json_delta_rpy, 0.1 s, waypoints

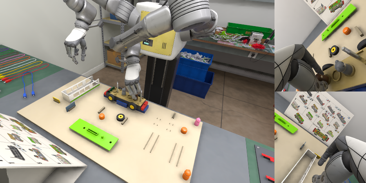R 471 -265 185, 0 0 -100, 100 0 0, 14, tips 15 30 134, 16 72 135, 7 47 80, -11 43 71. L 452 53 78, -3 35 -94, -95 -31 -8, 6, tips 16 -34 134, 17 -64 135, 7 -49 68, -11 -46 61. Base. Camera 943 293 505, -73 -35 -59, -47 88 6

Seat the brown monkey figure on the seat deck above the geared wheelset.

{"right": {"position": {"x": -0.4, "y": 0.7, "z": 0.1}, "rotation": {"roll": -0.1, "pitch": 0.1, "yaw": 0.5}, "grip": 0.12, "thumb": {"thumb_x": -0.2, "thumb_y": 0.6, "thumb_z": 0.0}, "index": {"index_x": -0.3, "index_y": -1.1, "index_z": 0.9}, "middle": {"middle_x": 0.0, "middle_y": 0.2, "middle_z": -0.7}, "ring": {"ring_x": 0.0, "ring_y": 0.1, "ring_z": -1.2}}, "left": {"position": {"x": 0.4, "y": 0.7, "z": 0.4}, "grip": 0.09, "thumb": {"thumb_x": -0.2, "thumb_y": 2.3, "thumb_z": 0.3}, "index": {"index_x": -0.3, "index_y": -2.7, "index_z": 0.4}, "middle": {"middle_x": -0.1, "middle_y": 0.5, "middle_z": 0.7}, "ring": {"ring_x": 0.0, "ring_y": 0.2, "ring_z": 0.2}}, "base": {"forward": -0.2, "left": -0.2, "turn_left": 0.0}}
